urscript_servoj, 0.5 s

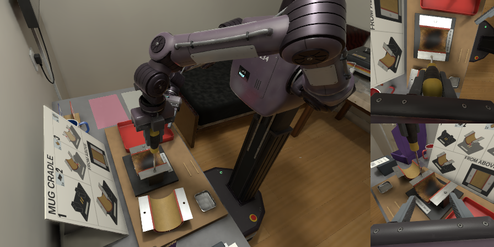R joints -14 45 -4 132 -42 -18 -131, 442 -100 168, 59 66 -46, 74 -67 -1, 70. L joints 131 9 -132 89 -57 41 -101, 523 57 259, 0 0 -100, -100 -2 0, 29. Torso joints 781. Base. Camera 666 485 735, -37 -64 -67, -90 44 8
servoj([-0.2471, 0.7889, -0.0711, 2.3093, -0.7247, -0.3085, -2.2921]) # right
rq_move(94) # right
servoj([2.2921, 0.1515, -2.2960, 1.5519, -0.9865, 0.7235, -1.7693]) # left
rq_move(188) # left
set_torso([0.781])
set_base([0.000, 0.000, 0.0000])

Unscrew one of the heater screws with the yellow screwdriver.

servoj([-0.2456, 0.7873, -0.0743, 2.3050, -0.7231, -0.3083, -2.2967]) # right
servoj([2.2665, 0.1560, -2.2854, 1.5505, -1.0001, 0.6967, -2.2242]) # left
rq_move(255) # left
set_torso([0.783])
